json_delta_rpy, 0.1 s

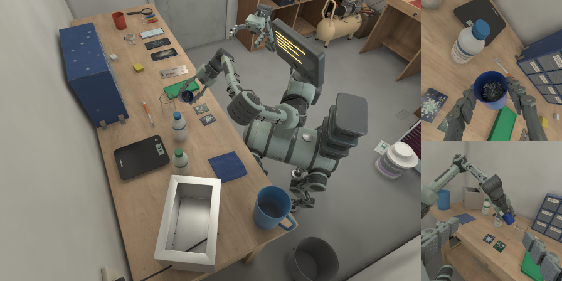R 379 -60 285, 18 97 -18, 98 -19 -4, 116. L 541 235 157, 57 39 -73, 76 8 64, 54. Camera 160 951 943, 20 -54 -82, -94 -35 0

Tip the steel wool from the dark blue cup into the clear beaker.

{"left": {"position": {"x": 15.1, "y": -3.7, "z": 3.3}, "rotation": {"roll": -2.4, "pitch": -3.6, "yaw": -0.3}, "grip": 0.38}}
